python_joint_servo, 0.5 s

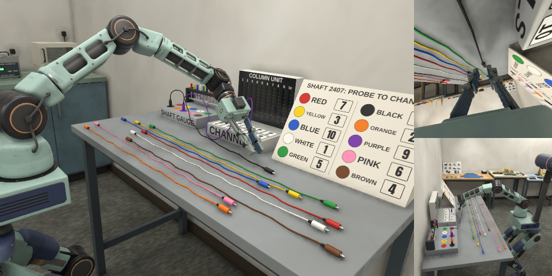R joints -12 55 -30 71 -30 63 -73, 613 -267 58, -11 -76 -64, 99 -15 0, 24. Torso joints 223. Base. Camera -111 -848 402, 63 70 -33, 75 -66 3
arm.servo_j([-0.204, 0.960, -0.521, 1.240, -0.523, 1.099, -1.281])
arm.gripper.move(0.024)
torso.move(0.223)
base.move(0.000, 0.000, 0.000)

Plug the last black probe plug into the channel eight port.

arm.servo_j([-0.140, 0.989, -0.527, 1.283, -0.553, 0.970, -1.290])
